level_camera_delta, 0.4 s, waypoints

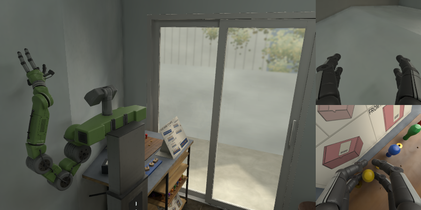R -230 1056 2206, -20 83 52, 93 0 37, 8, tips 18 -8 146, 18 16 148, -18 17 148, -18 -17 148. L -641 148 1283, -40 -68 61, 17 60 78, 126, tips 18 74 147, 18 -74 147, -18 -74 147, -18 74 147. Base. Camera 1099, 0 28 96, 100 -2 0

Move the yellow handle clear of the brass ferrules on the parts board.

R500500501501501499492t500500500i500492498m500493499r500506499 L500500500500500500500i500500500m500500500r500500500 B500500500
